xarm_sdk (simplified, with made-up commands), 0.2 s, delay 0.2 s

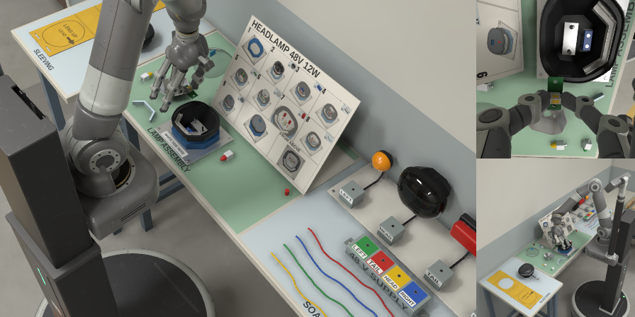R 437 162 118, -2 1 -100, -100 6 2, 10, tips 0 -18 175, 30 105 172, 0 15 178, -30 99 174. Camera -305 -864 1322, 43 47 -77, 75 -66 1
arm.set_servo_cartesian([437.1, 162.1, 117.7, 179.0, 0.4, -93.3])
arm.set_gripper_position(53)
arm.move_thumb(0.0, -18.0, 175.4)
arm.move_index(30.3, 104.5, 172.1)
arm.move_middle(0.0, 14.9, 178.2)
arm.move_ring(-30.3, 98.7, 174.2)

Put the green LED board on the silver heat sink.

arm.set_servo_cartesian([411.2, 94.2, 108.1, 177.7, -0.1, -94.4])
arm.set_gripper_position(0)
arm.move_thumb(0.0, -9.3, 171.7)
arm.move_index(30.3, 98.8, 174.6)
arm.move_middle(0.0, 0.4, 171.6)
arm.move_ring(-30.3, 94.8, 175.9)
